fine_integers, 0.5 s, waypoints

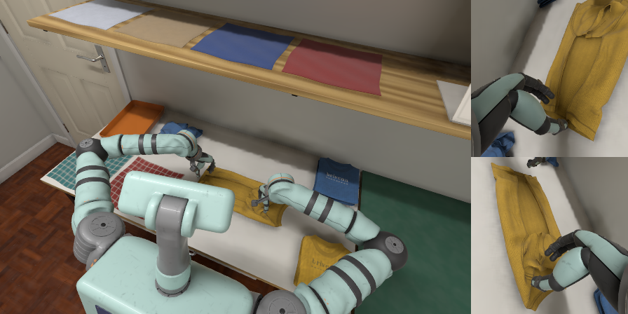R 475 -100 891, -15 -9 -98, 85 49 -17, 40, tips 13 13 105, 18 65 105, 3 66 105. L 524 165 883, -15 9 -98, -85 50 17, 40, tips 13 -13 105, 18 -66 105, 4 -66 105. Base. Camera -2 -144 1641, 64 22 -74, 38 -92 5
47478,-9995,89125,-15215,-26368,2312,4007,1295,1279,10471,1773,6534,10510,318,6558,10525,52385,16462,88278,15183,-26443,-2339,4026,1276,-1283,10455,1800,-6550,10527,363,-6588,10503,0,0,0

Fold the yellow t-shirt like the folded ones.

51341,-11765,89130,-12029,-28331,1449,2138,1355,2721,10224,1771,5510,10411,321,5776,10476,51058,9971,88615,12015,-28375,-1580,2133,1337,-2802,10209,1748,-5529,10428,366,-5905,10454,9,17,2
